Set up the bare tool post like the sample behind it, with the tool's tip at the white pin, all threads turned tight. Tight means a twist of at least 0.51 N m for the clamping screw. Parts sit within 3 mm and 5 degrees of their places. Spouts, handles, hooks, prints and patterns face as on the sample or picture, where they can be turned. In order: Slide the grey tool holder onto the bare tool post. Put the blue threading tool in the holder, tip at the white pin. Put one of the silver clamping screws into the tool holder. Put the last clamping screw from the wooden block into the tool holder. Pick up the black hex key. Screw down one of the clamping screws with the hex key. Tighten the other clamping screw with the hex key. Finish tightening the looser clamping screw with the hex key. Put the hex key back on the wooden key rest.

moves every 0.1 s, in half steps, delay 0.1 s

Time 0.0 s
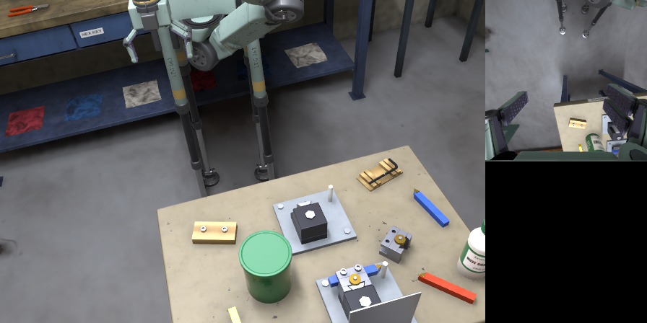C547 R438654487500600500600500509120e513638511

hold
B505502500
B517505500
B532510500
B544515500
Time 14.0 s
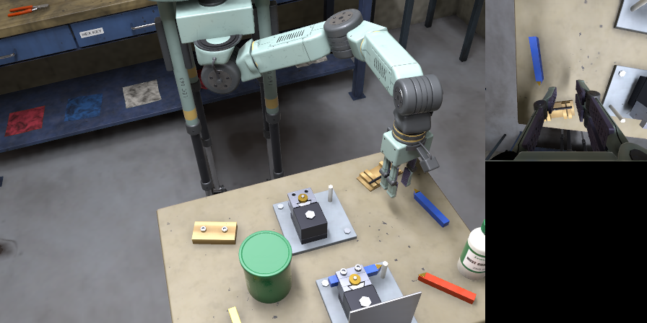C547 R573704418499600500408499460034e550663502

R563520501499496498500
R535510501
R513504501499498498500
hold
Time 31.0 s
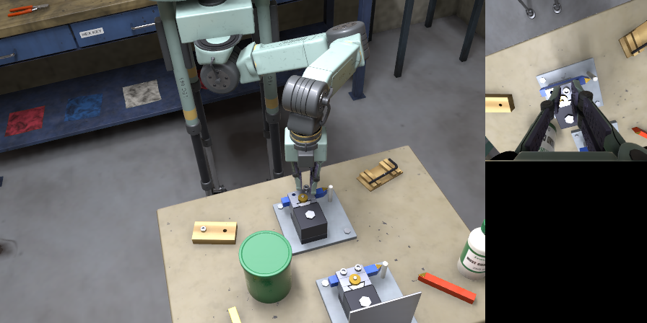C547 R517699419500600500600500493018e550665499

R420474481500420500500e465440472
R397488474500400500500
R391498472500394500500
R393512474500394500500e457462450
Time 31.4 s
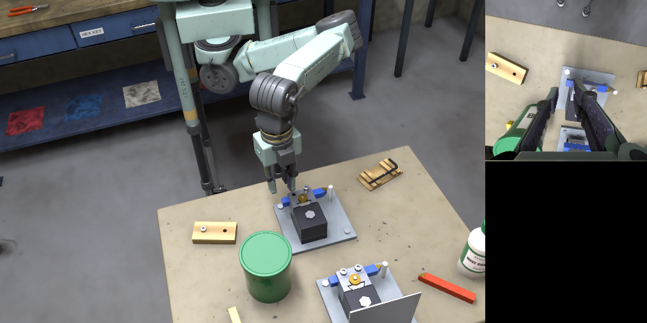C547 R497694415500600500583500556027e541652491

R395520473499394502500e463486442
R399528474499398502500e469512434
R400532476499400502500e469528426
R400532476499400502500e468538422
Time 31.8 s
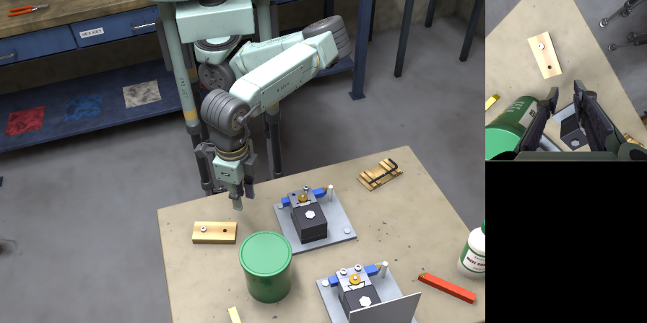C547 R475700410500600500522500598027e533652478

R404530475501402502500e462538423
R422526480500418500500e463526440
R442520485498440501500
R469510492498466501500
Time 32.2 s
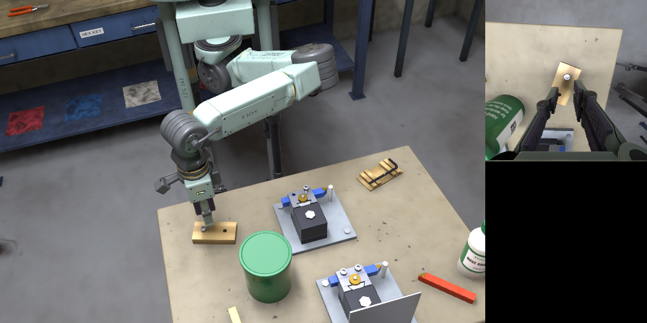C547 R458705406500600500464500593027e525657465

R489502497
R500500500501496502500
hold
R500500500500500500500
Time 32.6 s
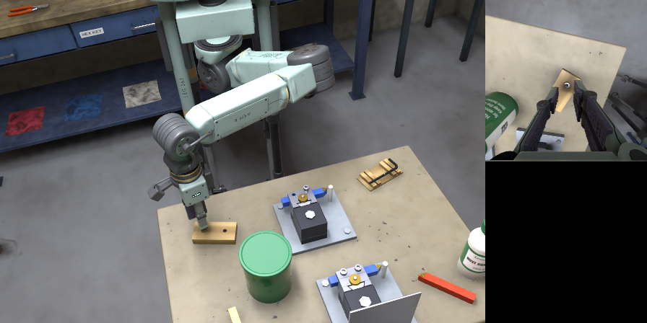C547 R457706405500600500457500590027e524656464

hold
R500514500500516500500
R501528502500534500500
R501536502500534500500
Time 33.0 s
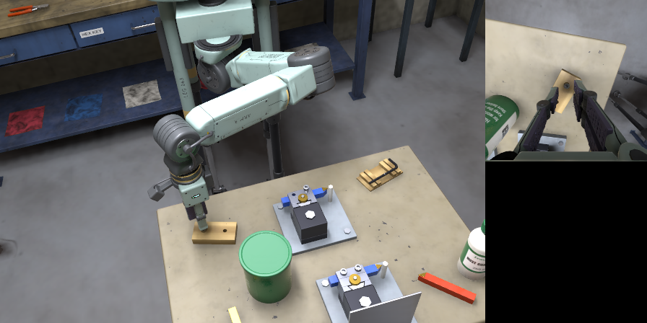C547 R456708405500600500468500595027e525659464

R498534501500522500500
R498528501500510500500
R500522500500504500483
R500514500
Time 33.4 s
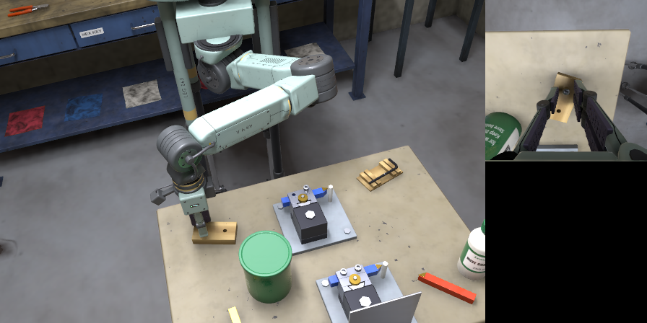C547 R456715406500600500479500598026e526662463

hold
hold
hold
hold
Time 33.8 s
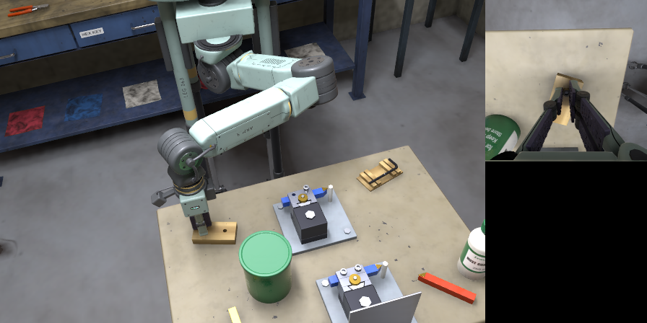C547 R456715406500600500479500598011e526663463

hold
hold
R500486500
R504470501500494500500
R525454508500464500500
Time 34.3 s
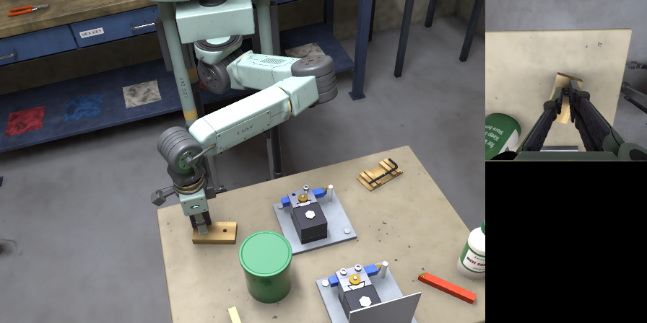C547 R456713406500600500478500598011e526662463

R549444513500430500500e519466540
R571448518500408500500e534482549
R582458519500402500500e538486556
R591462521500396500500e538480564
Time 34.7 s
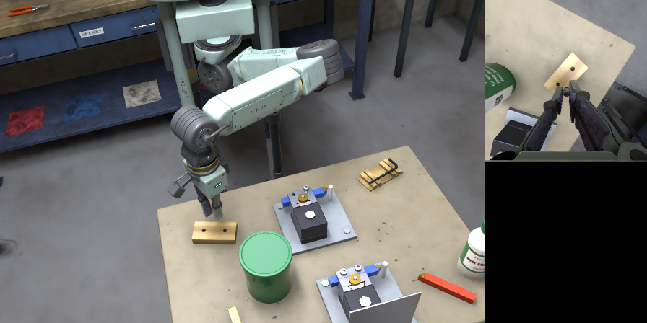C547 R470702409500600500426500567011e532656473

R589462523500398500500e537490558
R589464523500398500500e531488560
R589468521502398499500e522474564
R589468521502398499500e522486556
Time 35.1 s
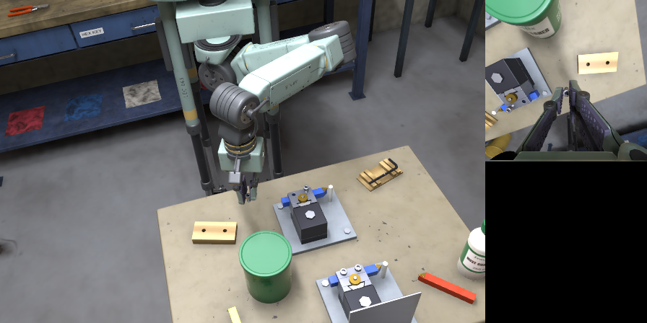C547 R487695413500600499400500507011e538654483

R587472522500400500500e521494552
R584498520500402500500e519494555
R574524519500410500500e519504547
R547536512502438499500e521526523
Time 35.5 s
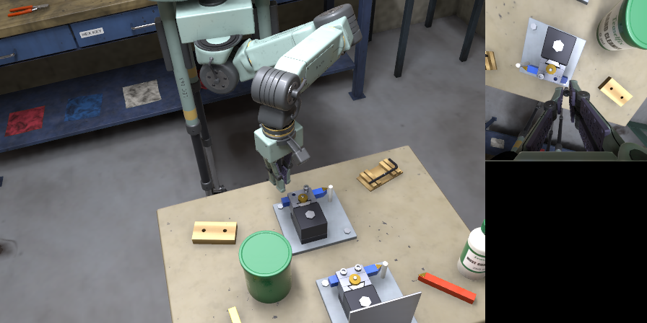C547 R505692417500600499421499439011e543652495

R522534504502464499500e516528506
R506522500499484498500
R500506500499496498500
hold
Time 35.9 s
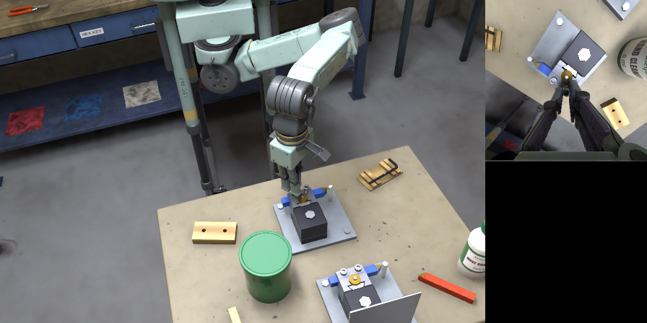C547 R510698418500600499438500421011e546656499

hold
R500502500
R500504500
R500508500
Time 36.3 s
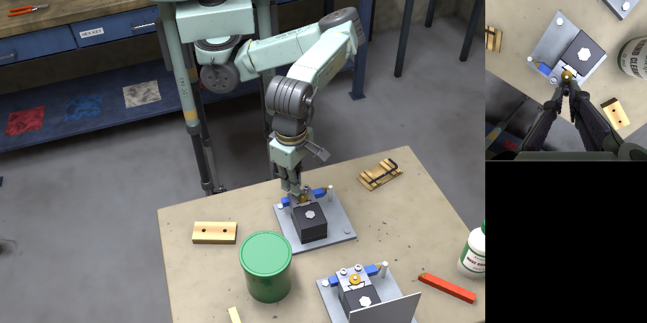C547 R510698418500600500438500422011e546656499

R500510500
R500508500
R500508500
R500508500
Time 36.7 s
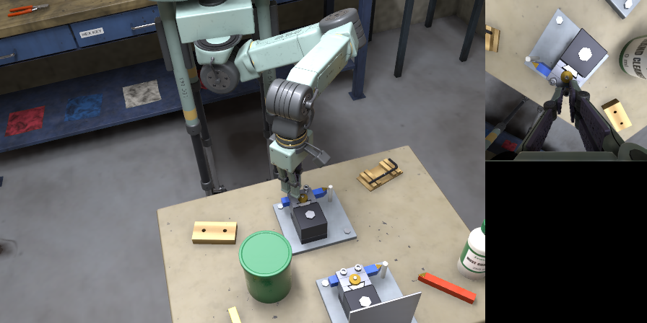C547 R510700418500600500438500422011e546656499

R502506499
R500500500
hold
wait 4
R500500500501542502500
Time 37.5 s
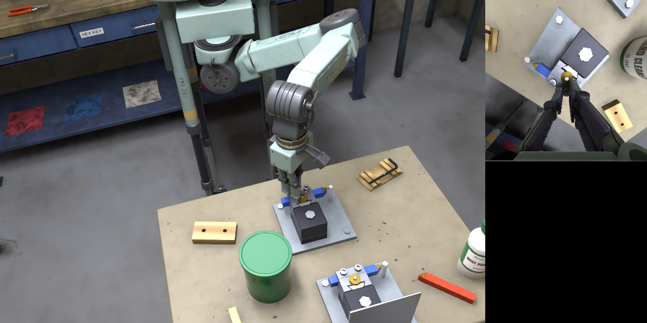C547 R510700418500600500438500422010e547657499

R500502500502584501500
R499502498500604500500
R499502498500602500500
R500502500500604500500e504518493
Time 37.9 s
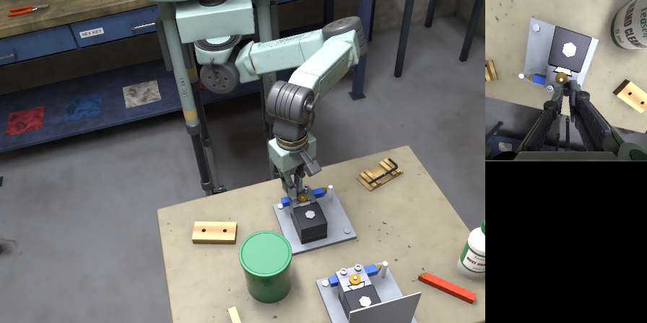C547 R510700418500600500409500460010e548661496

R500502500500606500500e501506498
R500502500500602500500e502504499
R500502500501604502500e499496502
R500502500501602502500
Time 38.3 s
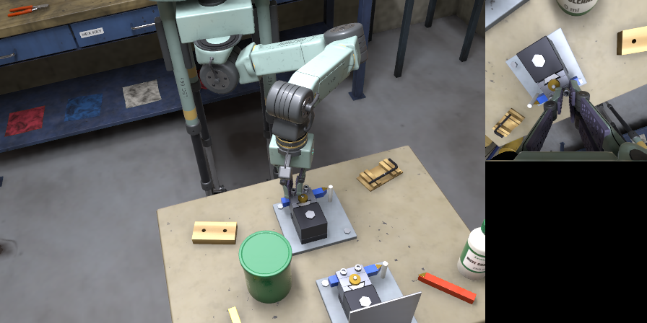C547 R510701417500600500409500542010e548664495

R500502500500604500500e499496502
R500502500500604500500e500498500
R500502500500596500500
R500502500500562500500
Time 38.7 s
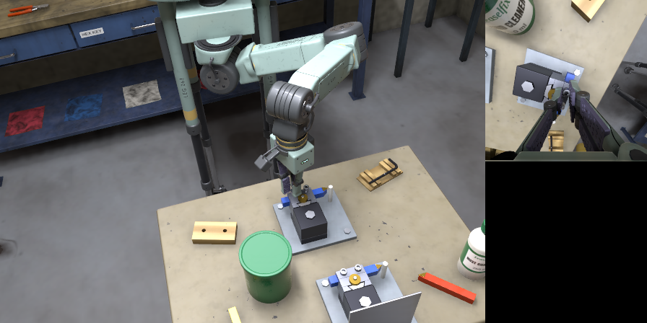C547 R510701417500600500454500589010e548663495

R500502500500524500500
hold
hold
R500502500500500500508
